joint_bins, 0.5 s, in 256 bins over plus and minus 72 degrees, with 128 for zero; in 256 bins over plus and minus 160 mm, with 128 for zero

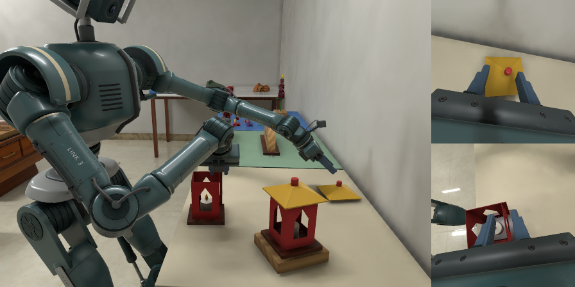R joints 44 12 -57 101 -108 81 -38, 359 102 151, -19 63 -75, 96 30 0, 30. L joints 58 45 -70 67 -142 41 48, 684 371 97, 72 11 -68, 17 -99 2, 50. Torso joints 383. Base. Camera 621 -727 510, -30 91 -30, 95 31 -1

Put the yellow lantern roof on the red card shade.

135 132 134 134 136 136 133 70 128 128 128 128 128 128 128 116 128 128 128 128
